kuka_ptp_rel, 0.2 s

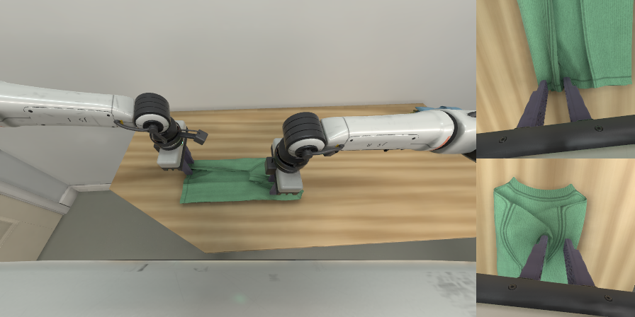R joints 82 36 -95 125 -107 86 -1, 367 -111 809, 12 0 -99, -99 0 -12, 30. L joints 99 41 -113 115 -101 69 -14, 440 168 806, 16 0 -99, -99 -1 -16, 30. Torso joints 303. Base. Head 0 54. Camera 143 0 1262, 59 0 -81, 0 -100 0

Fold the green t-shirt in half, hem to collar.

R: PTP_REL {A1 -0.39, A2 -0.13, A3 0.37, A4 -1.22, A5 3.54, A6 0.10, A7 -1.37}
L: PTP_REL {A1 -0.64, A2 -0.54, A3 0.53, A4 -2.20, A5 4.89, A6 1.21, A7 -3.18}
SET_torso({t1 2.0})
